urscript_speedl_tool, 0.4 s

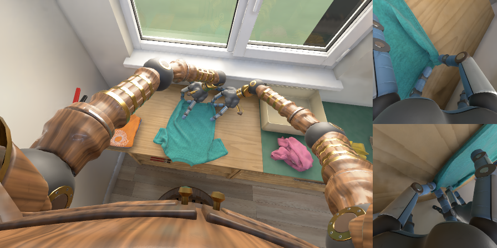R 176 894 621, -69 72 11, -71 -70 11, 0, tips 0 -10 180, 115 0 177, 0 9 180, -129 0 171. L -4 884 650, -61 79 10, -78 -62 12, 30, tips 0 25 179, 143 0 160, 0 -25 179, -143 0 160. Base. Camera 1765, 0 88 47, 100 0 0

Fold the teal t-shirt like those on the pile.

speedl(in_tool([0.000, 0.000, 0.000, 0.00, 0.00, 0.00]), a=5) # right
rq_move(255) # right
set_thumb([0.000, 0.000, 0.000]) # right
set_index([0.000, 0.000, 0.000]) # right
set_middle([0.000, 0.000, 0.000]) # right
set_ring([0.000, 0.000, 0.000]) # right
speedl(in_tool([0.007, 0.000, -0.032, 0.00, 0.00, 0.00]), a=5) # left
rq_move(216) # left
set_thumb([0.000, 0.000, 0.000]) # left
set_index([0.000, 0.000, 0.000]) # left
set_middle([0.000, 0.000, 0.000]) # left
set_ring([0.000, 0.000, 0.000]) # left
set_base([0.000, 0.000, 0.000])
